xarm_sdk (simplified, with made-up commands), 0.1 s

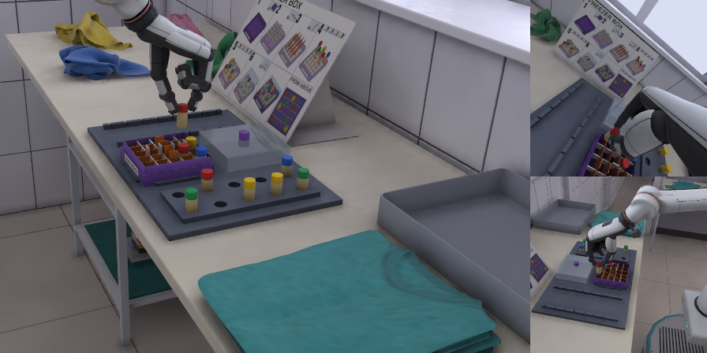R 627 126 980, 4 1 -100, 100 -1 4, 5, tips 21 49 177, 22 87 178, 9 63 98, -14 58 86, -31 57 79. Base. Camera 138 -1096 1460, 44 79 -43, 88 -47 5
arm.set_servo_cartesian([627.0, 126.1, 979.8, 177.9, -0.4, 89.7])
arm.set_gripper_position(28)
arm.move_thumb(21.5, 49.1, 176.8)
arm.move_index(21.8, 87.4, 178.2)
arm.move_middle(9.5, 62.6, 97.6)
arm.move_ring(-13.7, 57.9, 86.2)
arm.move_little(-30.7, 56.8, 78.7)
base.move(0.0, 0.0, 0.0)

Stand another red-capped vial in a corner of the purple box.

arm.set_servo_cartesian([625.8, 126.3, 979.8, 175.9, -0.6, 89.7])
arm.set_gripper_position(0)
arm.move_thumb(21.7, 54.2, 175.0)
arm.move_index(22.0, 83.4, 177.2)
arm.move_middle(9.3, 62.3, 97.8)
arm.move_ring(-13.8, 58.0, 85.8)
arm.move_little(-30.2, 56.8, 78.7)
base.move(0.1, 0.2, 0.0)
